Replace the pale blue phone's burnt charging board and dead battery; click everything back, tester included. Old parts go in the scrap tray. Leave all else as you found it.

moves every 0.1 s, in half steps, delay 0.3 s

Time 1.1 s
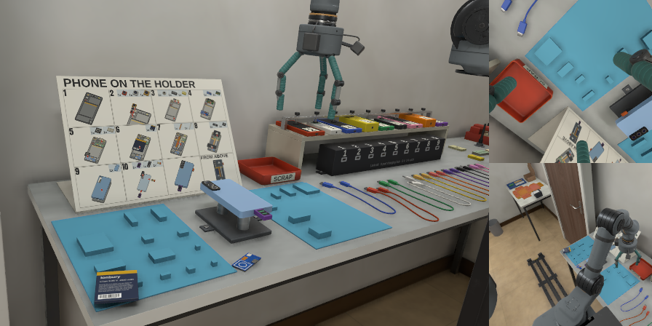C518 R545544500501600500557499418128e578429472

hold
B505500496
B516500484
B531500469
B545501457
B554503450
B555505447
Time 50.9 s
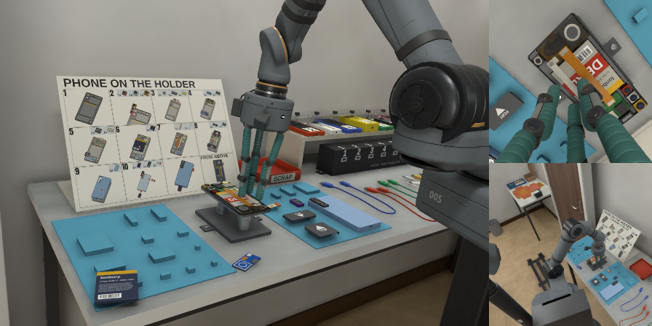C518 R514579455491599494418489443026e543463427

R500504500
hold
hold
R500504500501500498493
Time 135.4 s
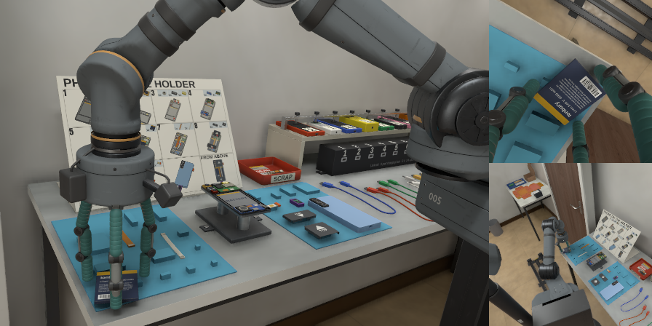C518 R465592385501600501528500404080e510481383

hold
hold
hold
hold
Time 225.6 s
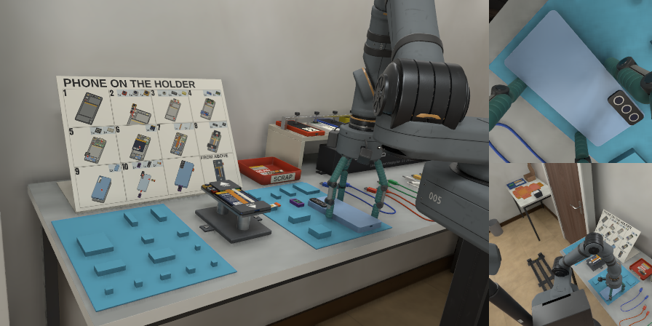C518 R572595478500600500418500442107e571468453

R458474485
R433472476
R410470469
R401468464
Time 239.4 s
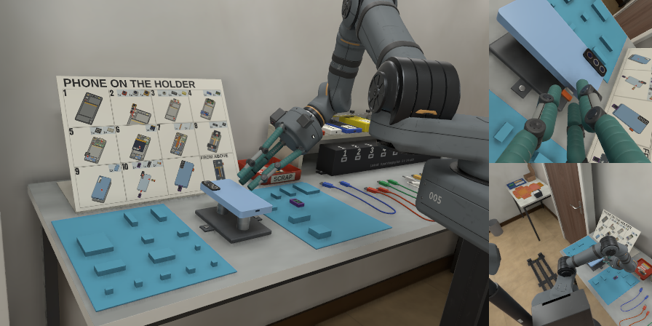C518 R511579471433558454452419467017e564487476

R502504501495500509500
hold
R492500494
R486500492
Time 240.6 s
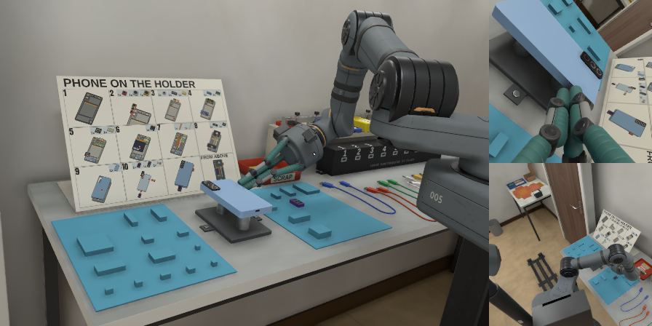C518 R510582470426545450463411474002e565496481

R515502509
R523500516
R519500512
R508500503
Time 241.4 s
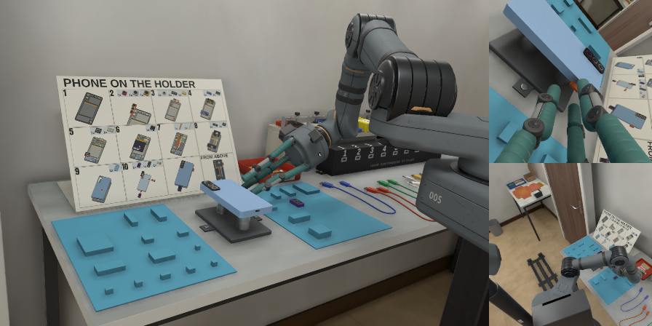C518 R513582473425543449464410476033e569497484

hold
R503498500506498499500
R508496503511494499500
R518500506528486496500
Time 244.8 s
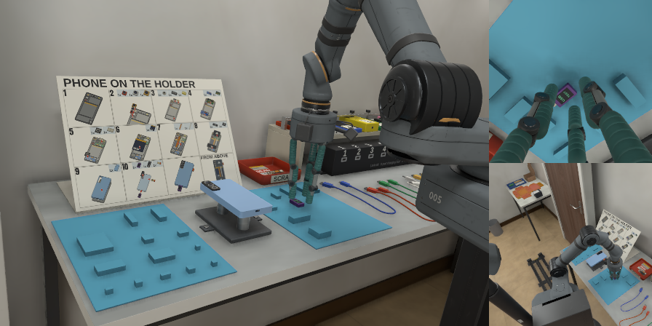C518 R546590483500600500557500418033e554470448

R500510500
hold
R500502500500500500489
hold
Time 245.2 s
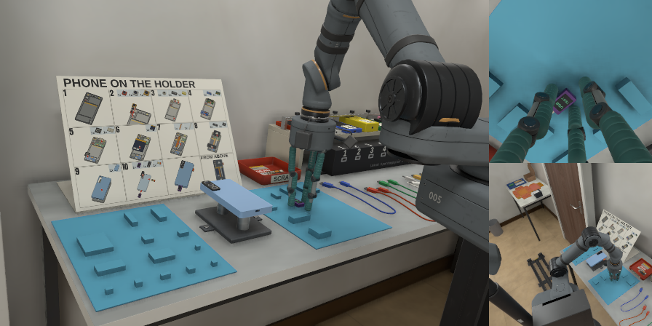C518 R546594483500600500556500417033e554472450

hold
hold
hold
hold
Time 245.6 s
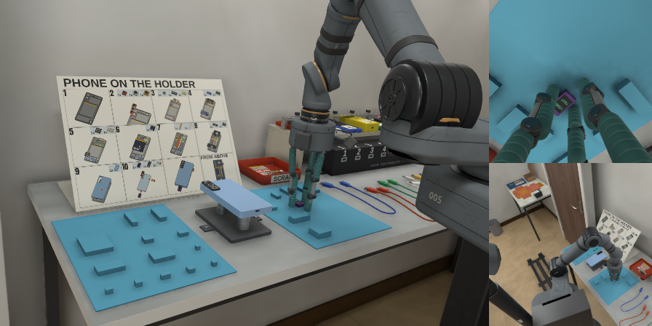C518 R546594483500600499556500417025e554472450

R500492500
R500482497
R493478482
R487476465
R478472443
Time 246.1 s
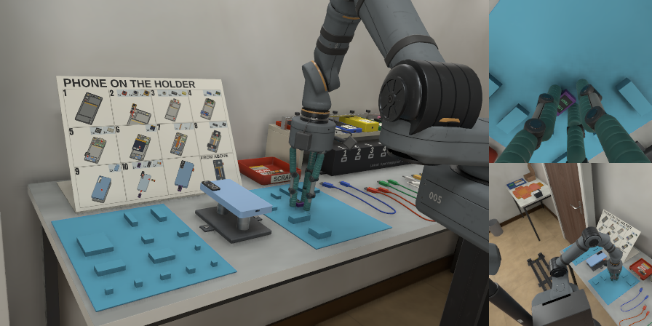C518 R546593483500600500556500417024e554471449

R473468421
R470464411
R468462410
R467464412
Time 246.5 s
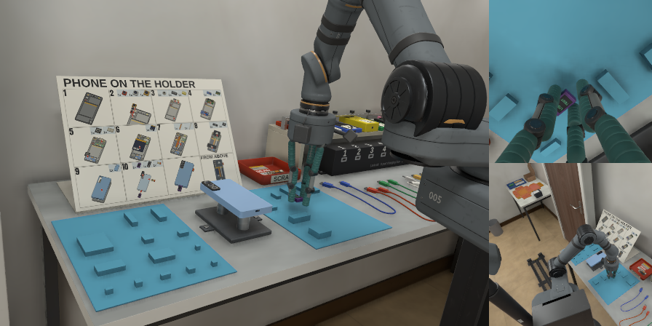C518 R541587471500600500556500417024e553465438

R467466412
R471470417
R471476422
R472488425
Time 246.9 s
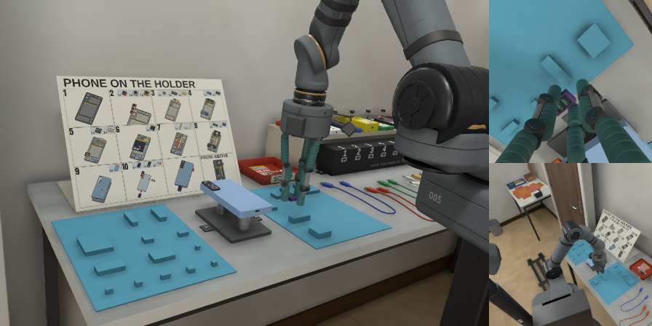C518 R535578451500600501556501417024e552457420

R473500424
R474516429500498500500
R477528442
R480526467
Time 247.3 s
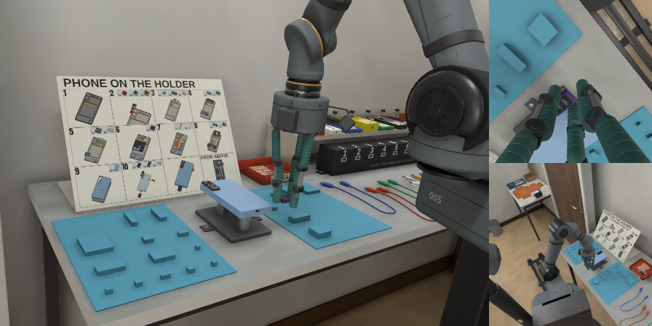C518 R529575434500600500556500417024e551454406

R485516491
R492506501
R499502502499500502500
R500500500
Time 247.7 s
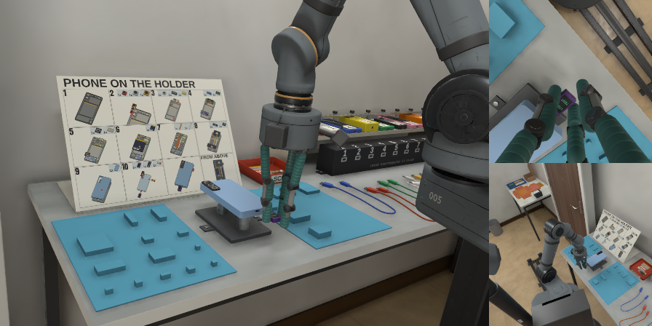C518 R525580426500600501557501418024e547456404

hold
hold
hold
R497498508498500499500
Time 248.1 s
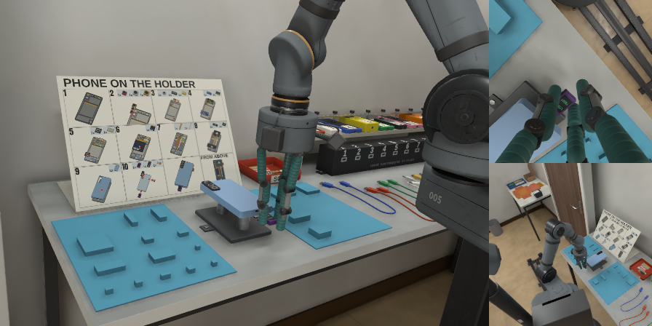C518 R524581426500600500557500418024e547457404

R493498512
R490498513
R491500511500500500489
R494500511
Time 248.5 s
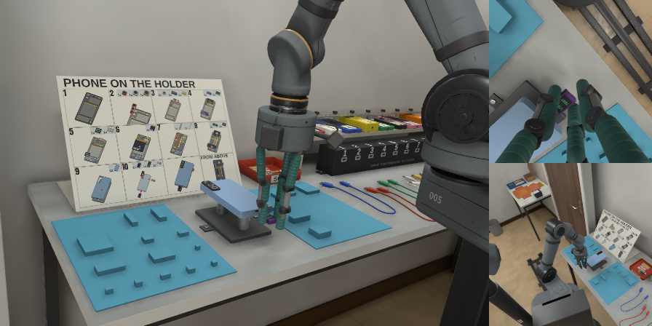C518 R524580427500600500557500418024e547457405

R492500514
R491500515
R487500517
R485500519
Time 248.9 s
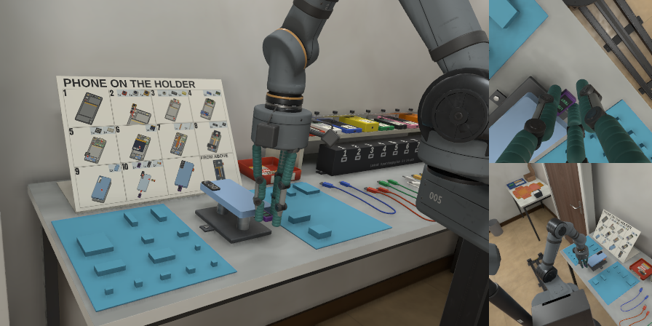C518 R522580429501600499557499418024e545458407

R487500520
hold
R488500519503498502509
R489500514
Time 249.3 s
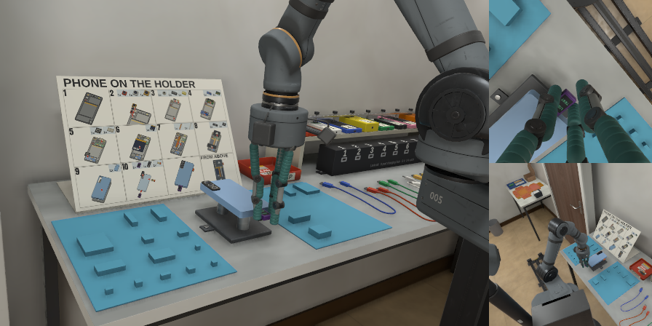C518 R522580430502600498557497418023e544458408

R493500510505500504500e509502489
R498500503505500504500
R501500498
R501500498
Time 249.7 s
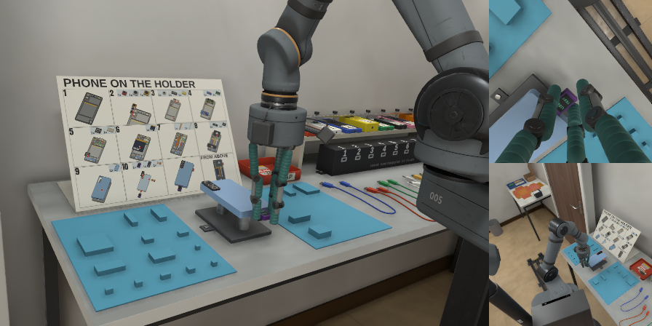C518 R522580430502600498557497418024e545458408

hold
hold
R501500498500500500510
hold
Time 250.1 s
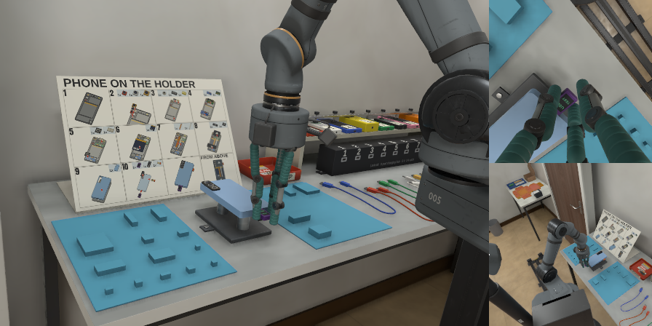C518 R522580430500600500557499418024e546458407

hold
hold
R500492500
R500480500
R504464498
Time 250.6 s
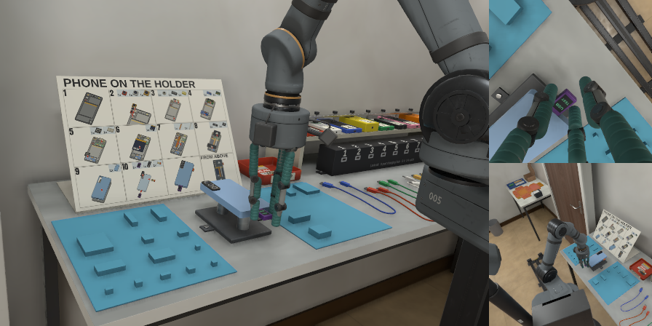C518 R522580430500600500557499418035e546458406

R512446497
R523436493500500500525
R530434490
R530442490
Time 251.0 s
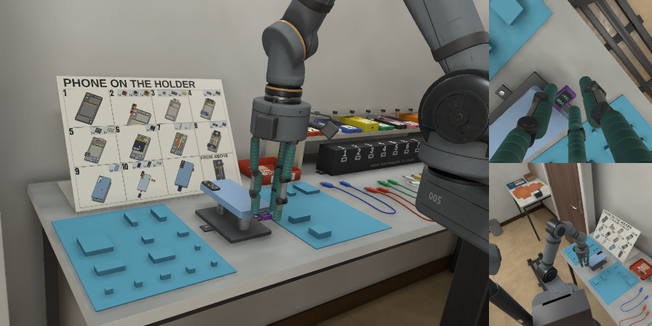C518 R522574430500600500557500418035e550454402

R523460493
R512476497
hold
hold
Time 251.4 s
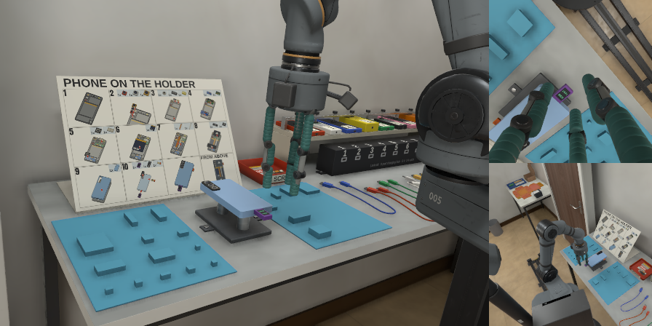C518 R528561428500600500557500418052e560448395

hold
hold
R503500500
hold
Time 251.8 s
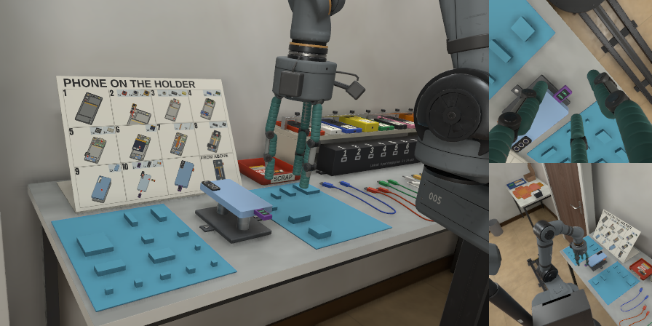C518 R529559428500600500557500418060e560448394

R500500500
hold
hold
hold
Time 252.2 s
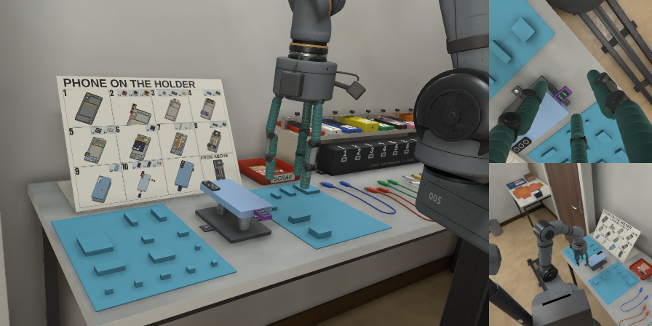C518 R530559428500600500557500418059e560448394

hold
hold
hold
hold
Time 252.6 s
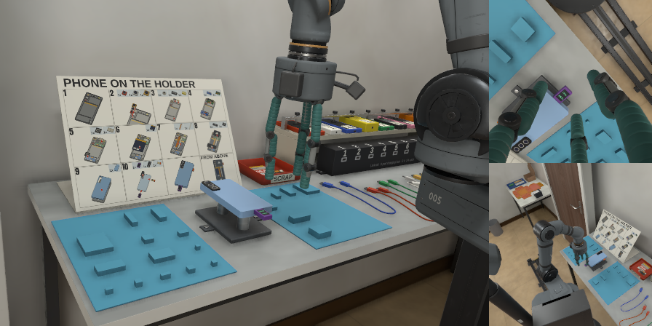C518 R529559428500600500557500418060e560448394

hold
hold
hold
hold
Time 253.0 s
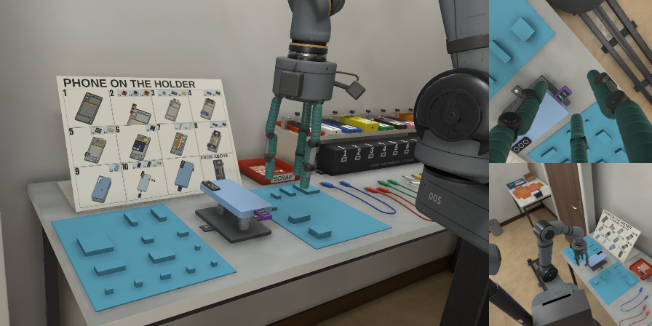C518 R529559428500600500557500418060e560448394

done
